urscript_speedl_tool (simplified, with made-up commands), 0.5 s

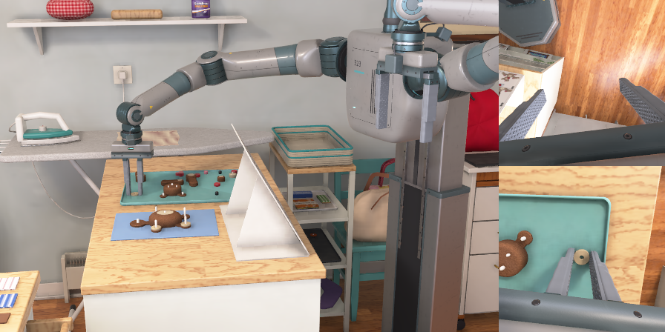R -379 718 2119, 0 100 0, -100 0 2, 27. L 320 338 1391, 0 100 0, 48 0 -87, 128. Base. Camera 736, 0 29 96, 100 1 0

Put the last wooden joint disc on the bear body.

right: speedl(in_tool([0.000, 0.000, -0.049, 0.00, 0.00, 0.00]), a=5)
right: rq_move(254)
left: speedl(in_tool([0.000, 0.000, 0.000, 0.00, 0.00, 0.00]), a=5)
left: rq_move(0)
set_base([0.000, 0.000, 0.000])
